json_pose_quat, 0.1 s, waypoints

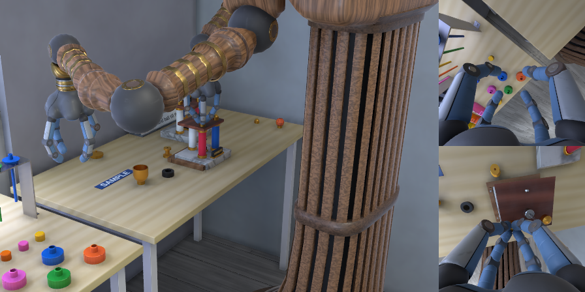R 522 -72 184, 9 -13 -99, -72 -69 2, 7, tips 0 -14 179, 14 -2 179, 3 13 179, -13 0 179. L 445 561 268, 0 0 -100, 0 -100 0, 69, tips 0 45 179, 44 0 179, 0 -44 179, -44 0 179. Base. Camera -778 1442 874, 58 -72 -37, -77 -63 2
{"right": {"position": [0.522, -0.072, 0.184], "rotation": [0.041, 0.917, -0.392, 0.068], "gripper": 0.007, "thumb": [0.000, -0.014, 0.179], "index": [0.014, -0.002, 0.179], "middle": [0.003, 0.013, 0.179], "ring": [-0.013, 0.000, 0.179]}, "left": {"position": [0.445, 0.561, 0.268], "rotation": [0.001, -1.000, 0.002, 0.000], "gripper": 0.069, "thumb": [0.000, 0.045, 0.179], "index": [0.044, 0.000, 0.179], "middle": [0.000, -0.044, 0.179], "ring": [-0.044, 0.000, 0.179]}, "base": [0.000, 0.000, 0.000]}

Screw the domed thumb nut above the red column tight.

{"right": {"position": [0.522, -0.072, 0.179], "rotation": [0.025, 0.811, -0.580, 0.074], "gripper": 0.005, "thumb": [0.000, -0.013, 0.179], "index": [0.012, 0.001, 0.179], "middle": [-0.002, 0.013, 0.179]}, "left": {"position": [0.446, 0.561, 0.268], "rotation": [0.001, -1.000, 0.002, -0.006], "gripper": 0.070, "index": [0.045, 0.000, 0.179], "middle": [0.000, -0.045, 0.179]}, "base": [-0.001, -0.001, 0.000]}
